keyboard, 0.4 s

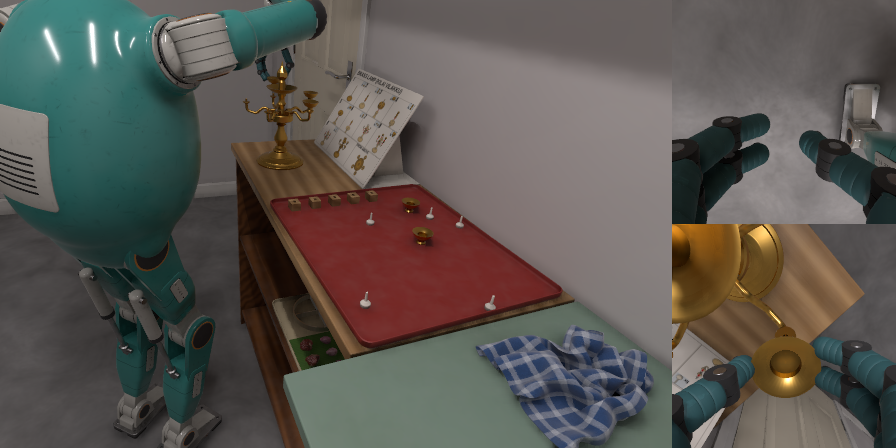R -173 250 1402, -2 100 3, -94 -2 34, 39, tips 0 -28 145, 12 27 147, -12 28 147. L -698 886 1193, 0 100 1, 90 0 -43, 20, tips 0 19 146, 12 -18 147, -12 -18 147. Base. Camera 1314, 4 48 88, 100 -8 0

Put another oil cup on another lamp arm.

R> a1 f22 w1 x15 middle 0 -1 -1
